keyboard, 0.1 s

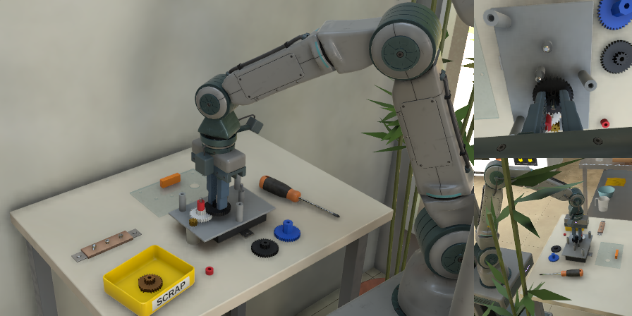R -22 694 1059, 0 100 -1, 66 -1 -75, 16. Camera 1617, 1 49 87, 100 -2 0

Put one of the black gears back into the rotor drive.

> z15
